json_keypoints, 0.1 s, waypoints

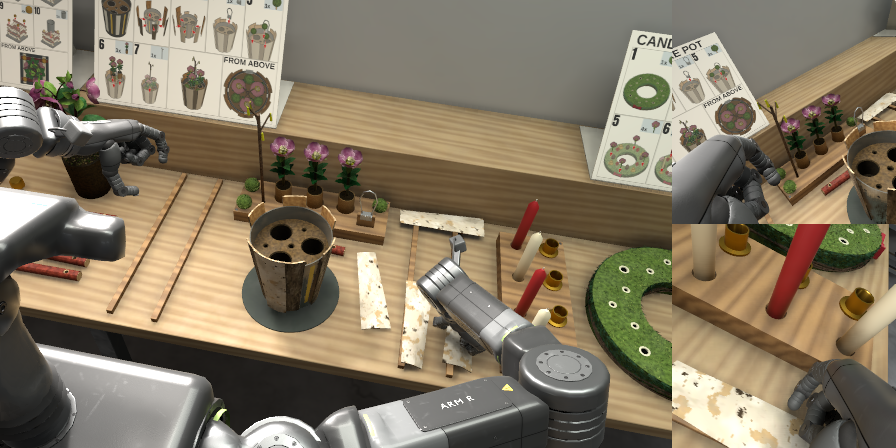R 460 -470 870, 22 18 -96, -3 -98 -19, 37, tips 15 11 113, 15 83 114, 6 44 74, -10 41 66, -21 39 59. L 439 96 1176, 5 -38 -92, -95 28 -17, 39, tips 15 -10 115, 15 -84 116, 6 -44 74, -10 -40 66, -21 -39 60. Base. Camera -176 -280 1796, 68 8 -73, 17 -98 6
{"right": {"points": [433.9, -491.4, 985.3, 461.2, -442.0, 875.7, 459.4, -497.7, 864.9], "thumb": [15.3, 11.5, 113.4], "index": [15.1, 82.5, 114.5], "middle": [6.4, 43.9, 74.4], "ring": [-10.1, 40.6, 65.6], "little": [-21.3, 39.0, 59.3]}, "left": {"points": [433.8, 142.5, 1287.1, 411.7, 104.6, 1171.6, 467.1, 88.0, 1181.3], "thumb": [15.1, -10.1, 114.7], "index": [14.8, -83.9, 115.8], "middle": [6.0, -43.6, 74.1], "ring": [-9.8, -39.9, 65.9], "little": [-21.0, -39.4, 59.6]}, "base": [0.0, 0.0, 0.000]}

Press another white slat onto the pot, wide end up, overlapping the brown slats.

{"right": {"points": [433.8, -489.7, 981.3, 460.7, -445.4, 870.7, 459.2, -490.4, 861.9], "thumb": [15.8, 20.0, 112.5], "index": [16.2, 73.5, 112.9], "middle": [6.4, 43.9, 71.4], "ring": [-10.1, 40.6, 62.6], "little": [-20.9, 39.0, 56.3]}, "left": {"points": [432.9, 141.7, 1287.0, 411.5, 104.5, 1171.1, 467.0, 87.2, 1181.4], "thumb": [14.6, -10.5, 114.4], "index": [14.6, -84.0, 115.4], "middle": [6.2, -43.7, 73.8], "ring": [-9.9, -39.9, 65.8], "little": [-21.7, -39.5, 59.3]}, "base": [-0.2, -0.5, 0.000]}
